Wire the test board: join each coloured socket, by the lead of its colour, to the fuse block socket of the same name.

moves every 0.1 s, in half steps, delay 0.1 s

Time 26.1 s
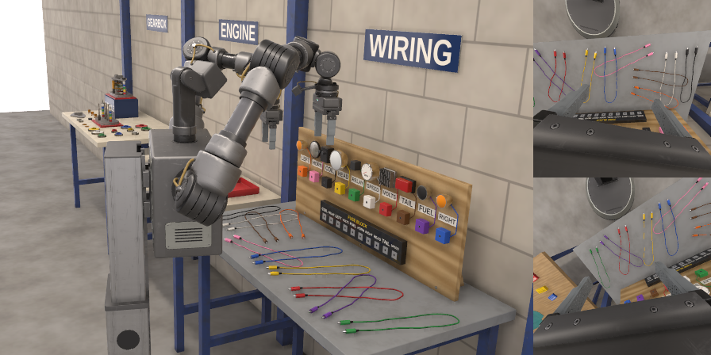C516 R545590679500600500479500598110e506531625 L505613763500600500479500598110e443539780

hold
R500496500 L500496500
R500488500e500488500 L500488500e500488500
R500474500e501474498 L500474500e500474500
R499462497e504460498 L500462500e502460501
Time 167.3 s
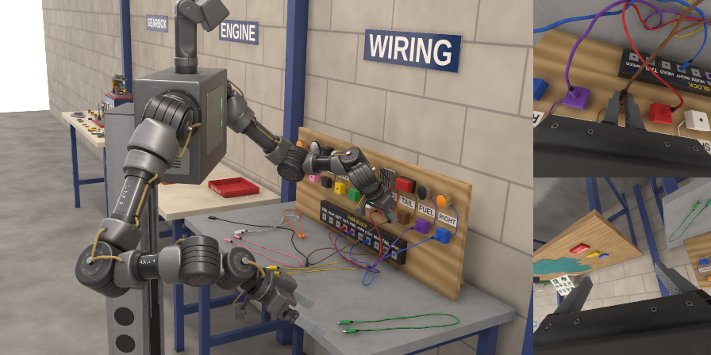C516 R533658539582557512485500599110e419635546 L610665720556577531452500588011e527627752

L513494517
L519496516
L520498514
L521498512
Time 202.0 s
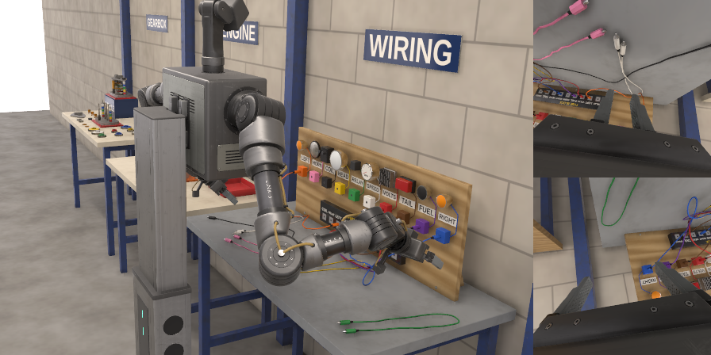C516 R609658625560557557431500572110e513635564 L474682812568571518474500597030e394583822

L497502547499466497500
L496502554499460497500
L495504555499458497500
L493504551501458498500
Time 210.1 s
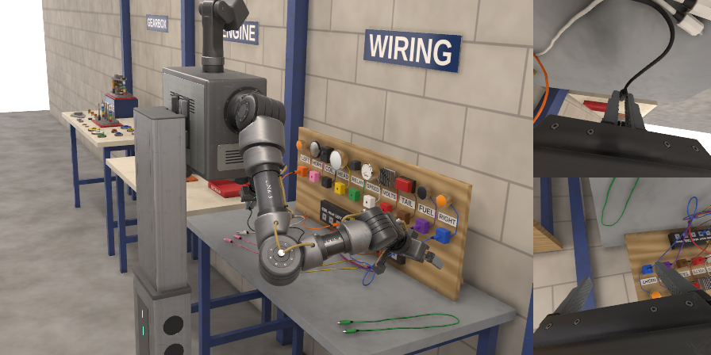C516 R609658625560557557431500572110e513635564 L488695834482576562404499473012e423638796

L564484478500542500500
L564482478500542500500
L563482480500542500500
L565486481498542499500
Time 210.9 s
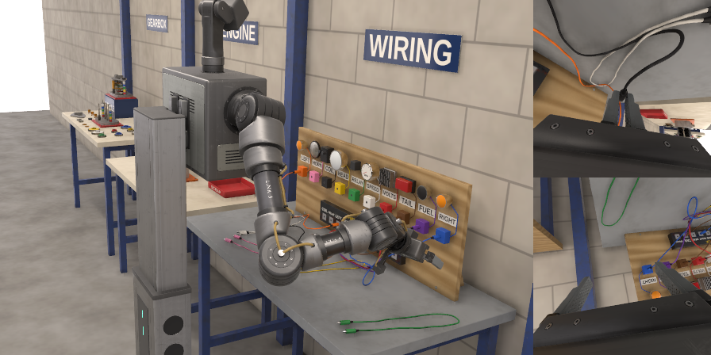C516 R609658624560557557431500572110e513635564 L514691826519577562405500530012e431629807

L560518478498542499500e541460536
L557516476497542501500e534468525
L556514473497542501500
L556512473500542500500
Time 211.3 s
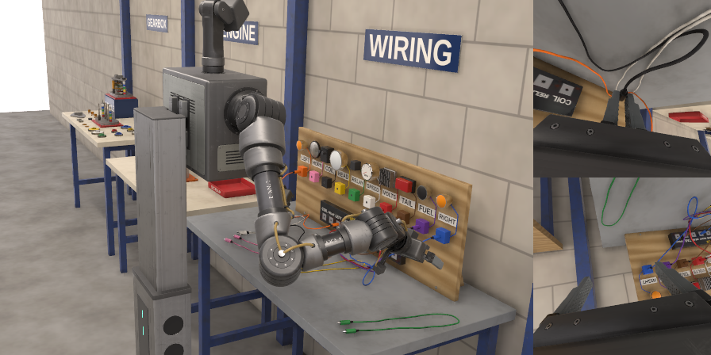C516 R609658625560557557431500572110e513635564 L526694821535577554417499555012e439622815

L559514475500542500500
L563514480498542499500
L571514487498538499500
L574514493500532500500
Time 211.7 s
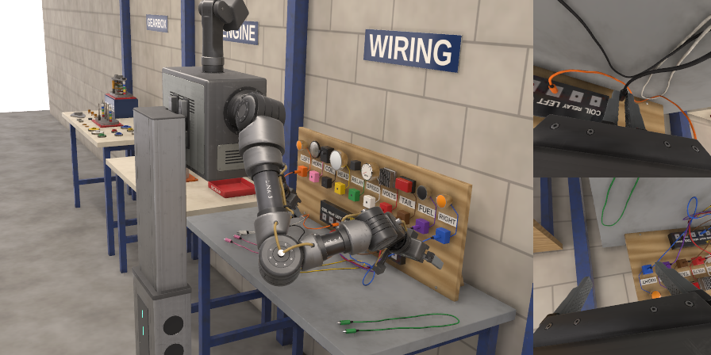C516 R609658624560557557431500572110e513635564 L538697817549577541436499577012e445620816

L573514499500524500500e556500492
L564512506500516500500
L550508506
L530506504
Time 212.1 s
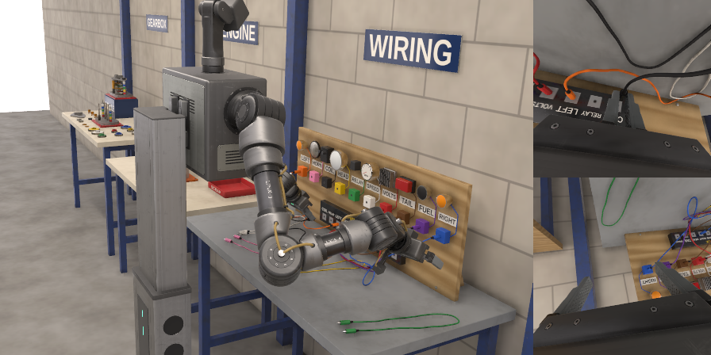C516 R609658624560557557431500572110e513635564 L552699816555577532451500587012e455620814

L514502504
hold
L500498500
hold
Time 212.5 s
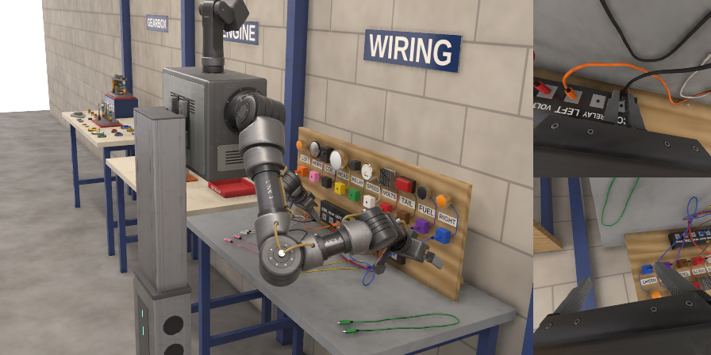C516 R609658624560557557431500572110e513635564 L556700817556577531451500587012e459620812

hold
hold
hold
L502498504
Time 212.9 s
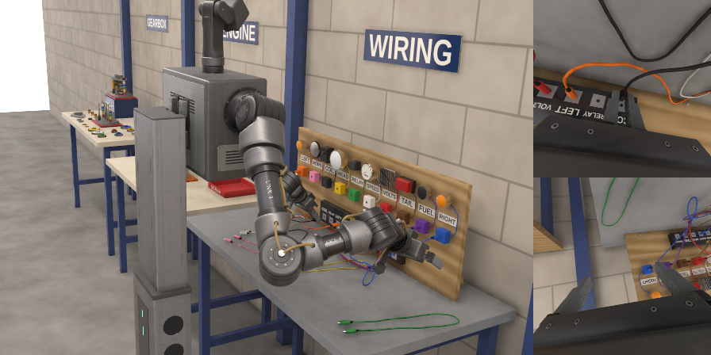C516 R609658624560557557431500572110e513635564 L556700817556577531451500587012e459620812

L506494510500502500500
L514492515
L516492519
L520494517501500498500
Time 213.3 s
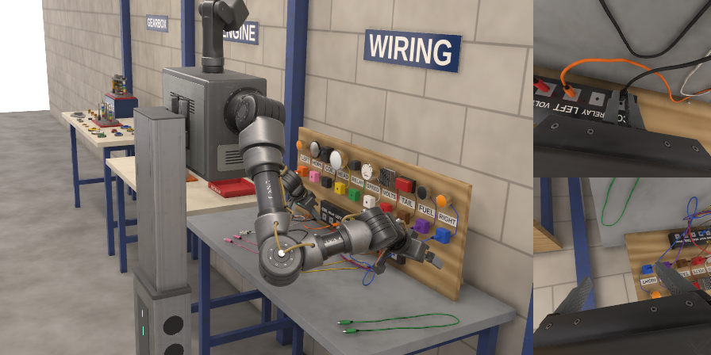C516 R609658624560557557431500572110e513635564 L557699819556577531452500588012e460620813

L521496515
L522498511
L525498513
L526498515
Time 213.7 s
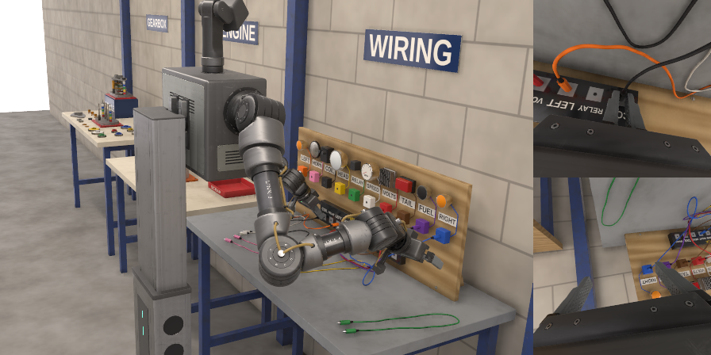C516 R609658624560556557431500572110e513635564 L560699821556577531452499588012e462619812

L524496514
hold
hold
hold
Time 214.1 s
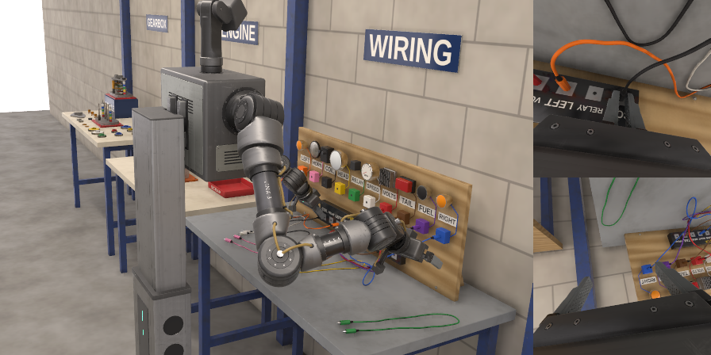C516 R608657624560556557431500572110e513635564 L561699821555578530453499588012e464619811

L510498506
L500498500
L497500498
Le495496504
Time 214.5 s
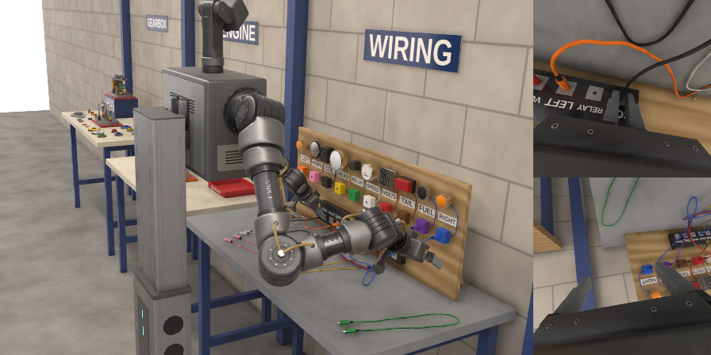C516 R609658625560557557431500572110e513635564 L561699821556577531452499588012e463620812

hold
hold
L498498499
R501500503
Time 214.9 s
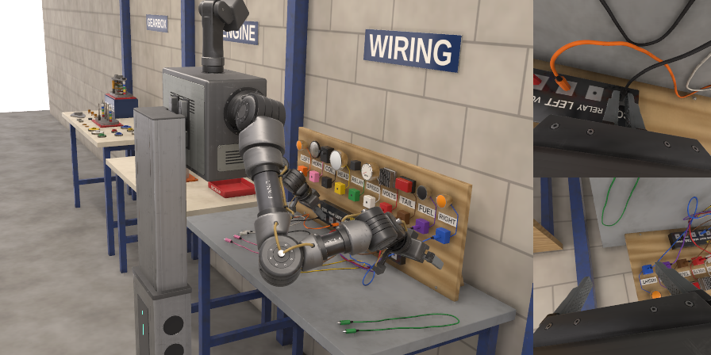C516 R609658624560557557431500572110e513635564 L561699821556576532452499588012e463619812

L498498499498500499518
R498500499
R498500496 L498498499500500500500
hold
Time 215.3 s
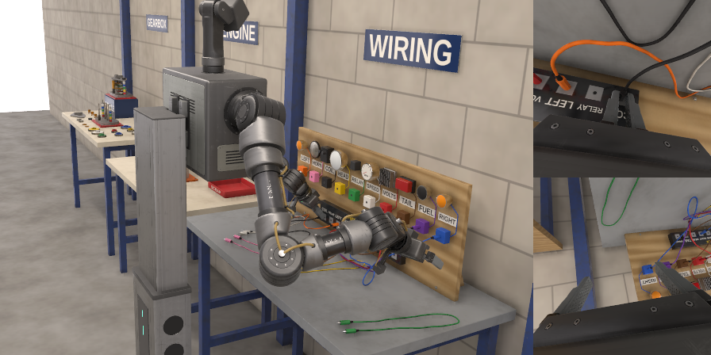C516 R609658625560557557431500572110e513635564 L561699821557576531452500588020e463619812

hold
hold
hold
hold
L497498498
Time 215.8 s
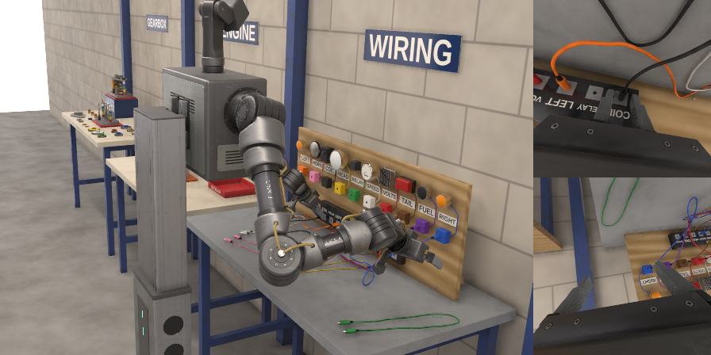C516 R609658624560557557431500572110e512635564 L561699821557576531452500588030e462619812

L493492496
L481480489
L467468480
L453462470500506500500
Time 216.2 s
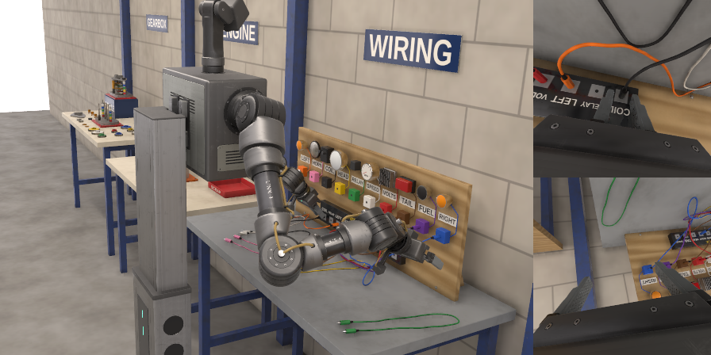C516 R609658624560557557431500572110e512635564 L558696820557576531452500588030e461619813

L444462457500512500500
L444470446500522500500
L453482439500530500500e453478521
L464494436500538500500
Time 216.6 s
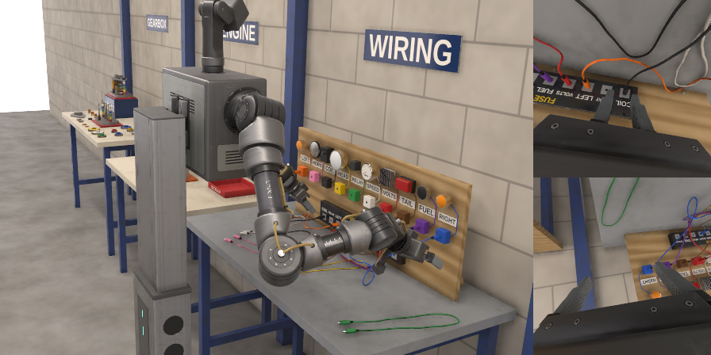C516 R609658624560557557431500572110e513635564 L548689811560576525461500592030e450615818

L474500438500542500500
L480504439499544502500
L484504444499544502500
L492502447498544499500
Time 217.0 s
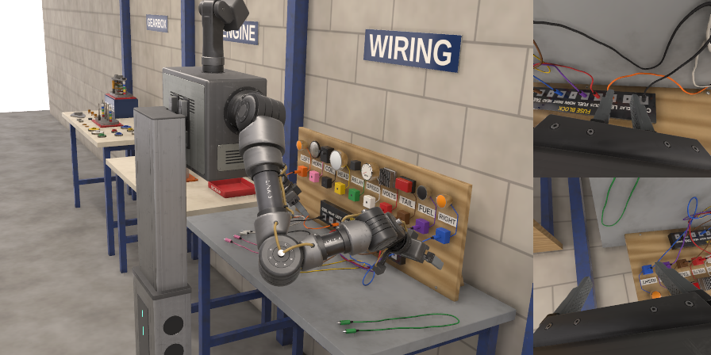C516 R609658624560557557431500572110e512635564 L543689799564577508488499599030e444612820

L496504449498542499500
L501504452500542500500
L504506454500544500500
L508506456500544500500
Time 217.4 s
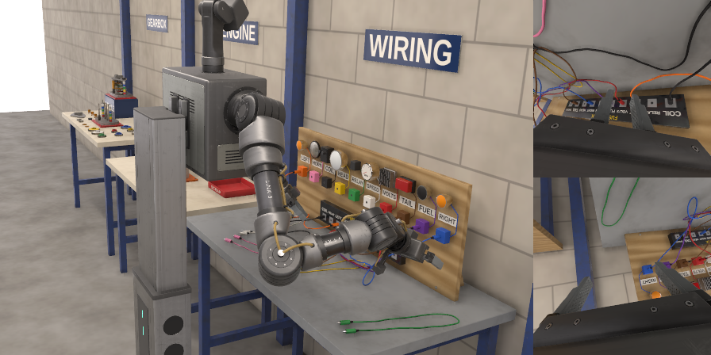C516 R609658624560557557431500572110e512635564 L542690789564576489517500598030e444611821

L511506455500544500500e535492500
L511506458500542500500e539490500
L513504459500542500500
L510506457499542502500
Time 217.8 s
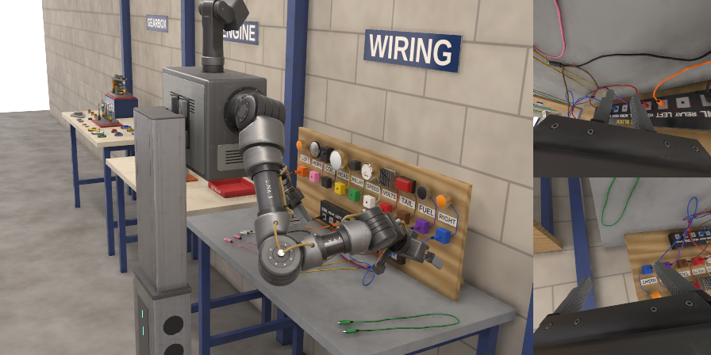C516 R609658624560557557431500572110e512635564 L544691780558576471545499589030e450610821

L506508455499544502500
L503508453500544500500
L501508452500544500500
L496508451500542500500
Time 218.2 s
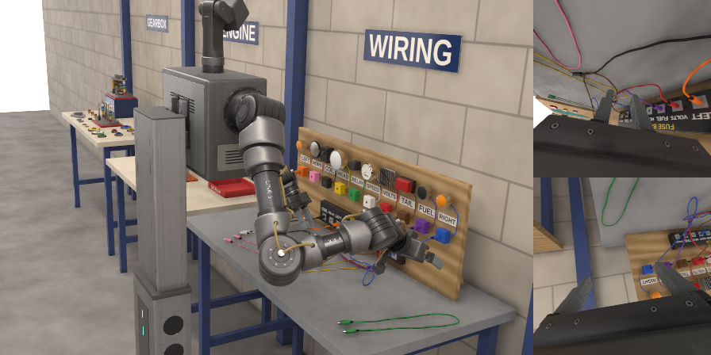C516 R609658624560557557431500572110e512635564 L545693771547576455570500572030e459610819

L496508449500542500500
L494510448500542500500
L496508449500544500500
L495508450500542500500
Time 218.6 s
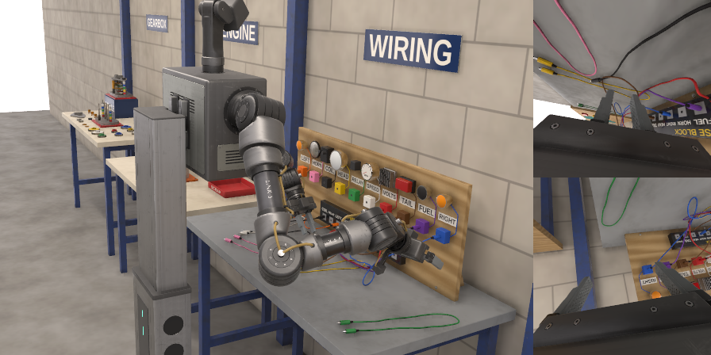C516 R609658624560557557431500572110e512635564 L544695761532576444587499549030e469609816

L495506450502542501500
L494506448502544501500
L494504448500544500500
L493506449499542502500
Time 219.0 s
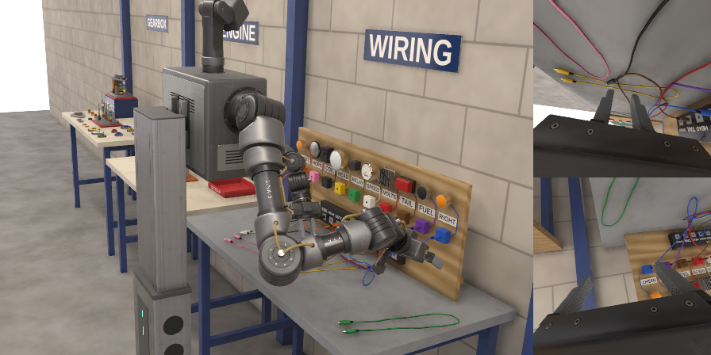C516 R609658624560557557431500572110e512635564 L543696751514577437598499521030e481608811

L493508449500542500500
L496510449502544501500e575486445
L495514450502544501500e575486437
L495516453500540500500e572490434
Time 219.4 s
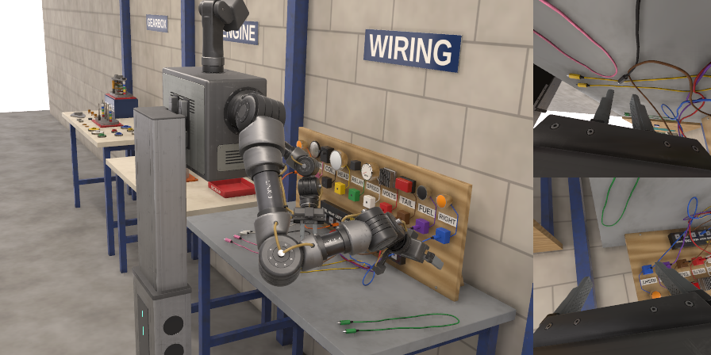C516 R609658624560557557431500572110e512635564 L542698741495576436600500492030e494607802

L495518457500536500500e559498433
L497516466500528500500
L497512475500520500500
R499498502 L497506486500512500500
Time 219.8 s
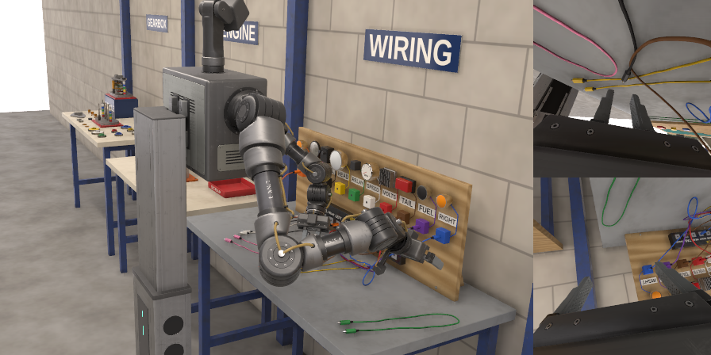C516 R609658624560557557431500572110e512635564 L541701733481576438595500470030e506606789

hold
hold
hold
hold
L500500507500494500490
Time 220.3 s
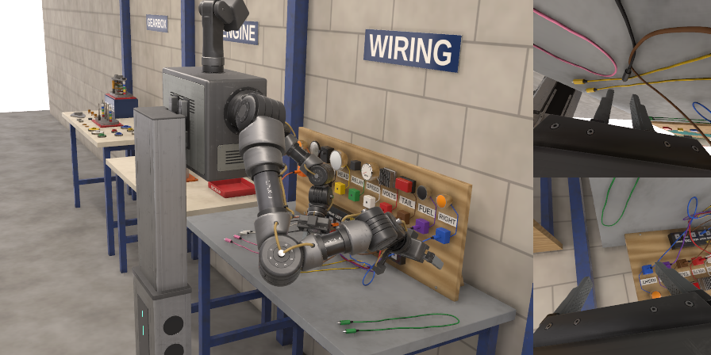C516 R609658625560557557431500572110e513635564 L541701732478576439594500466030e508606786

L502502513500488500500
L503502525500478500500
L506502536500470500500
L506502545500464500500
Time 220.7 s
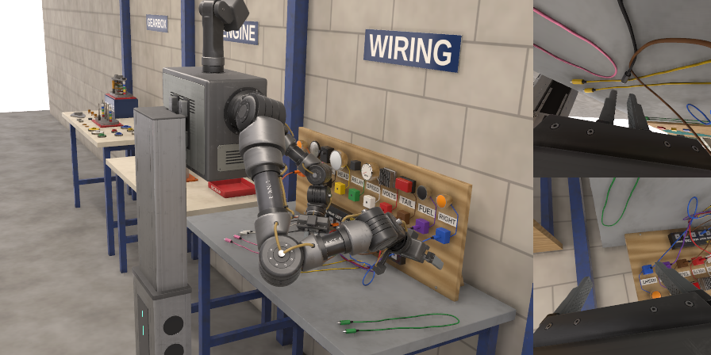C516 R609658624560557557431500572110e513635564 L542702734483576438596500473020e505607789

L506502548500462500500
L507502546500460500500
L508502549500460500500
L509504547500460500500
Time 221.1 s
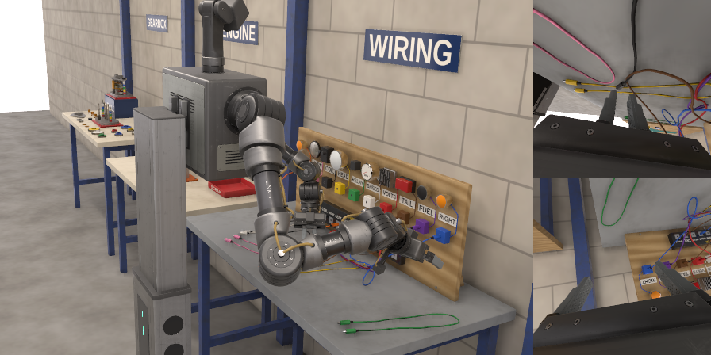C516 R609658625560557557431500572110e513635564 L543702744499577436600500498020e495609799

L507506546500464500500
L505520535500472500500
L503532525500480500500
L503542511
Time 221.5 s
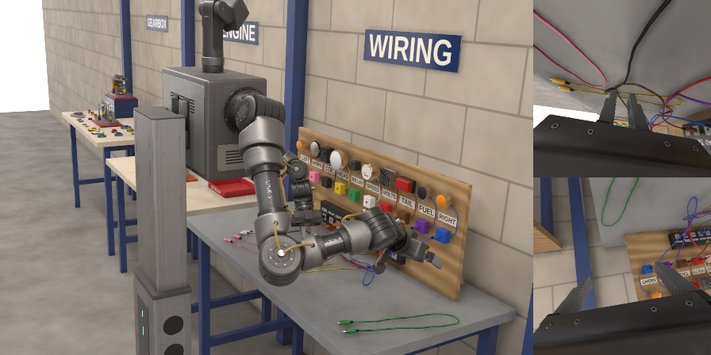C516 R609658625560557557431500572110e513635564 L545704752514577437597500523020e485612806

L502540504500496500500
L500532500
L500520500
hold
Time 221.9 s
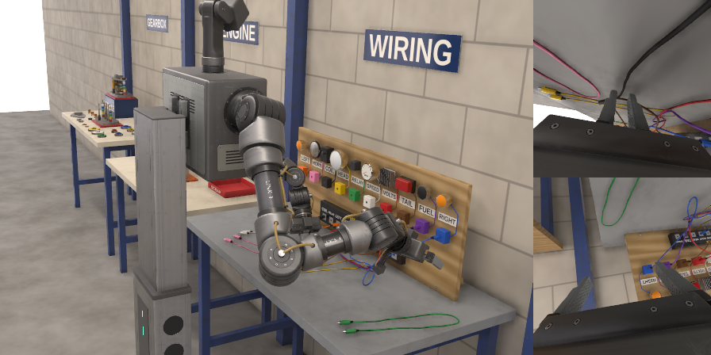C516 R609658624560557557431500572110e513635564 L545711754517577438596501527020e485616802

hold
hold
hold
L500500500500500500480
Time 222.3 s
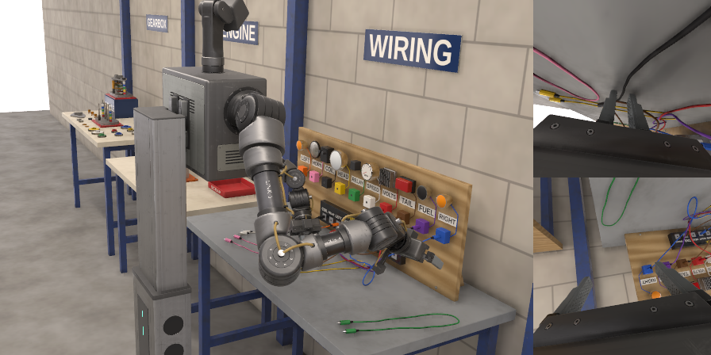C516 R609658625560557557431500572110e513635564 L545712754517577438596500527020e485617801

hold
hold
hold
hold
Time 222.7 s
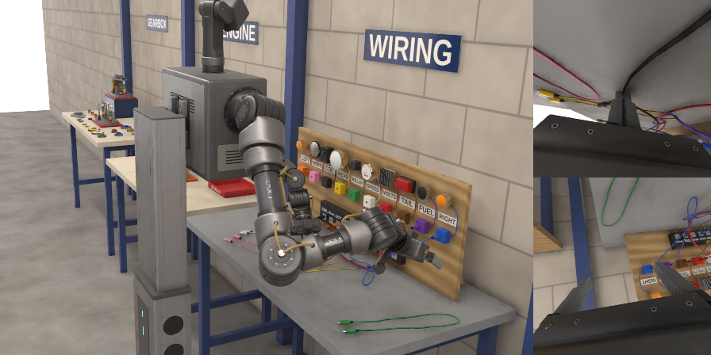C516 R609658625560557557431500572110e513635564 L545712754517577438596500527003e485617801

hold
L497498505
L491496511
L481494524500496500500
L471492536500494500500
L461494549500490500500
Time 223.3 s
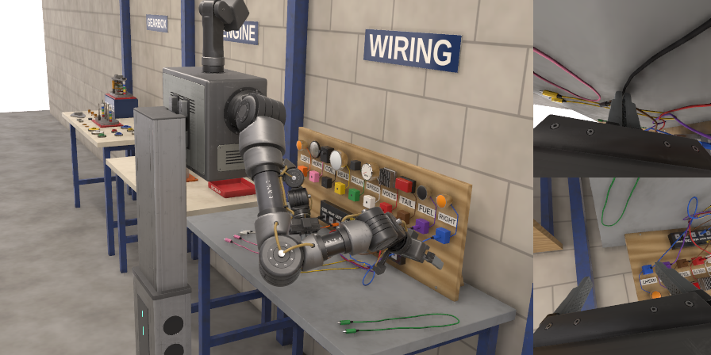C516 R609658624560557557431500572110e513635564 L543712756517577438596500528003e483616803

L454496557500488500500
L448498560500486500500e435488543
L445498560500484500500e431486541
L445500560500482500500e429488537
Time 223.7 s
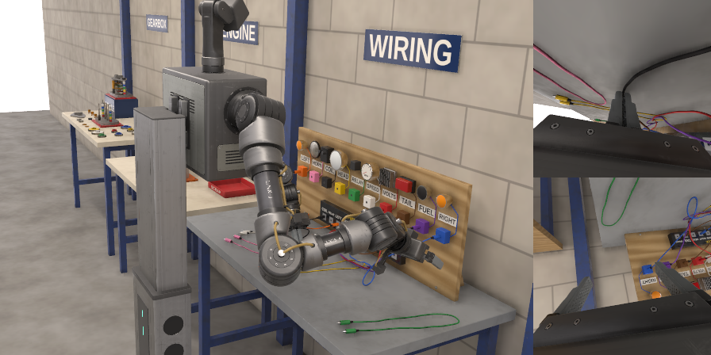C516 R609658625560557557431500572110e513635564 L535711766522577440594500535003e472615811

L445502560500482500500
L447500561498482499500
L448500560498482499500
L453500556500484500500
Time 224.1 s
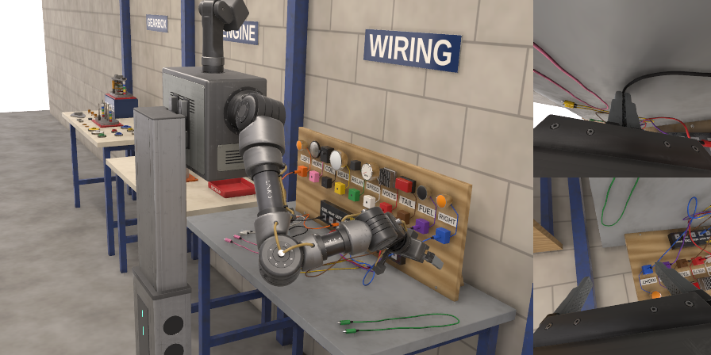C516 R609658625560557557431500572110e512635564 L524711778529577443589500546003e458613818

L458500547500488500500
L470500535500490500500
L480500521
L492500509500496500500
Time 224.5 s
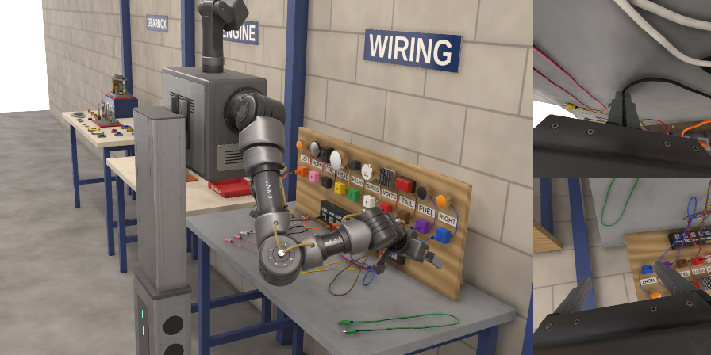C516 R609658625560557557431500572110e513635564 L516711788535577446584500554003e448611821

hold
hold
hold
hold
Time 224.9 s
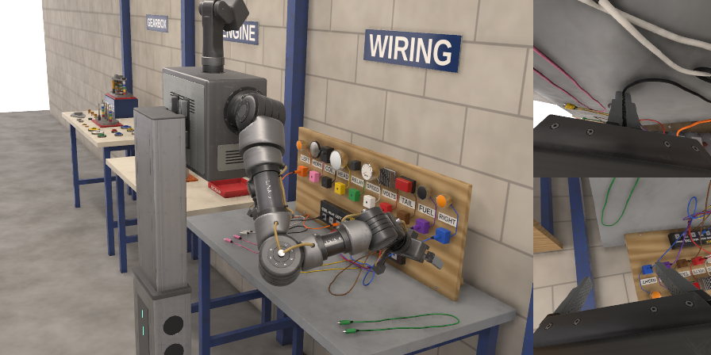C516 R609658624560557557431500572110e513635564 L515711789536577446583500556003e446611821

L500500500500500500527
hold
hold
hold
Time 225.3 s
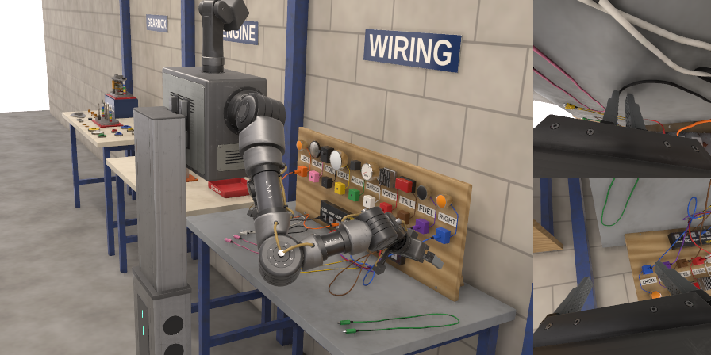C516 R609658625560557557431500572110e513635564 L515711789536577446583500556020e446611821

hold
hold
L500494500
L500484500
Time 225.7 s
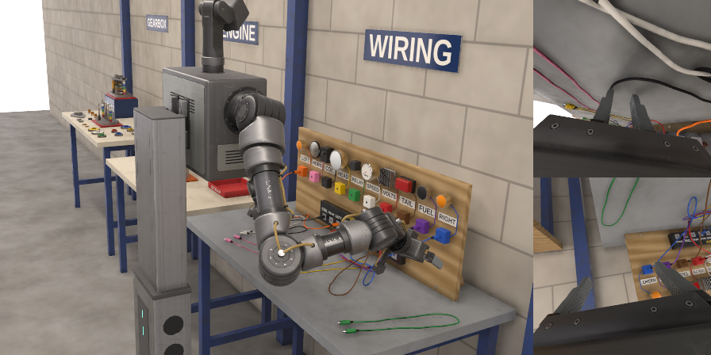C516 R609658625560557557431500572110e513635564 L515711789536577447583500556030e446611821

L501466498500502500500
L502452492500504500500
L511442478500510500500
L518444462500516500500
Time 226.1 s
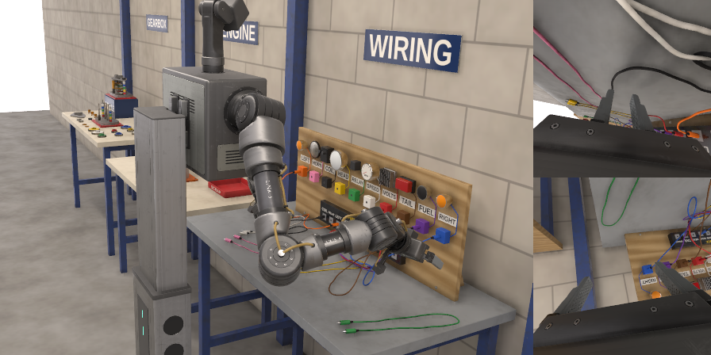C516 R609658625560557557431500572110e513635564 L515705789535577446584500555030e445607823

L527458444500524500500
L533482429500530500500e563498491
L535504426500532500500e579508482
L531516437500526500500
